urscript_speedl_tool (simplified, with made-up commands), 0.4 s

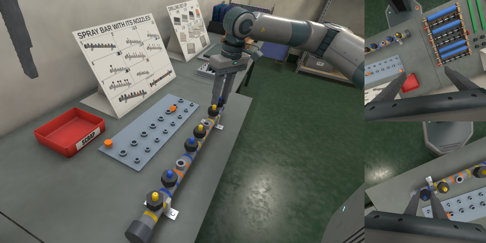R 171 384 625, 0 100 0, -84 0 -54, 33. L -257 151 238, 0 100 0, -63 0 -78, 128. Base. Camera 470, 6 61 79, 99 -10 0

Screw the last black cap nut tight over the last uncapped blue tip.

right: speedl(in_tool([0.000, 0.000, 0.001, 0.00, 0.00, 2.08]), a=5)
right: rq_move(209)
left: speedl(in_tool([0.000, 0.000, 0.000, 0.00, 0.00, 0.00]), a=5)
left: rq_move(0)
set_base([0.000, 0.000, 0.000])
